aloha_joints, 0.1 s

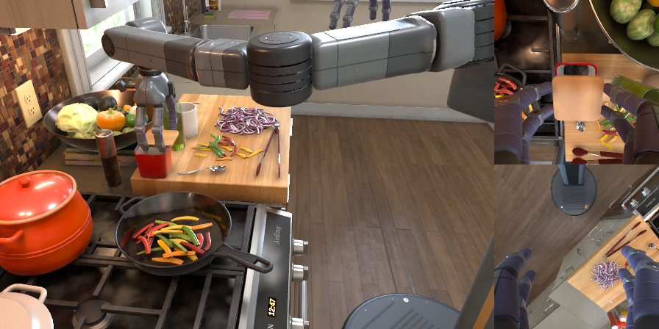R joints 112 32 -82 120 117 -97 1, 452 26 418, 0 0 -100, 0 100 0, 151, tips 22 -87 176, 22 87 176, -22 87 176, -22 -87 176. L joints 74 73 -76 64 -94 86 -55, 623 597 170, 1 1 -100, 71 -71 0, 83, tips 22 53 176, 22 -49 176, -22 -49 176, -22 52 176. Torso joints 796. Camera -280 1010 687, 66 -52 -53, -62 -78 -1
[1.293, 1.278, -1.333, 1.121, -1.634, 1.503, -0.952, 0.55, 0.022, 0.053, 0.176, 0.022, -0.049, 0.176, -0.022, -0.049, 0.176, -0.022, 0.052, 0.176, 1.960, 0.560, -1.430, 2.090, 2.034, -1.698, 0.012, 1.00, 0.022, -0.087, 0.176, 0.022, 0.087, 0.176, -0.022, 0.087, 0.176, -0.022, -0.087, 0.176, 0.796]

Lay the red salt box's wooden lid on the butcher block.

[1.272, 1.367, -1.325, 1.315, -1.614, 1.510, -0.845, 0.45, 0.022, 0.048, 0.175, 0.022, -0.037, 0.174, -0.022, -0.037, 0.174, -0.022, 0.037, 0.174, 1.960, 0.561, -1.429, 2.091, 2.034, -1.698, 0.012, 1.00, 0.022, -0.087, 0.176, 0.022, 0.087, 0.176, -0.022, 0.087, 0.176, -0.022, -0.087, 0.176, 0.796]
